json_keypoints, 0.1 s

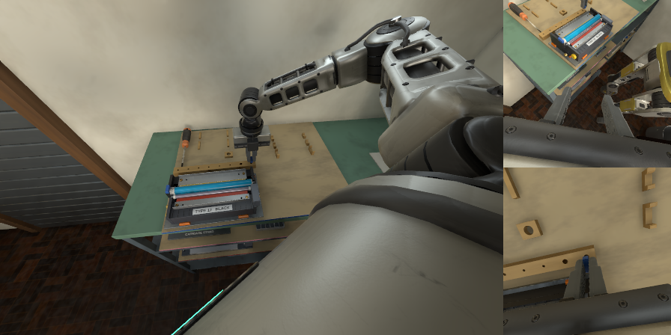R 417 -289 59, 0 0 -100, -51 -86 0, 8. L 340 237 235, 0 -70 -71, -100 -1 0, 48. Base. Head -38 51. Camera 100 -46 500, 50 -38 -78, -61 -79 0
{"right": {"points": [417.1, -289.1, 178.5, 424.2, -277.2, 58.5, 410.2, -301.1, 58.5]}, "left": {"points": [339.7, 321.3, 320.0, 306.1, 236.8, 234.6, 373.9, 237.2, 234.5]}, "base": [0.0, 0.0, 0.000], "head": [-0.656, 0.894]}

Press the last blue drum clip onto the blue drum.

{"right": {"points": [401.6, -278.2, 217.5, 406.6, -269.7, 97.5, 396.5, -286.9, 97.5]}, "left": {"points": [339.5, 321.3, 320.0, 305.9, 236.9, 234.6, 373.7, 237.2, 234.5]}, "base": [0.0, -0.1, 0.000]}
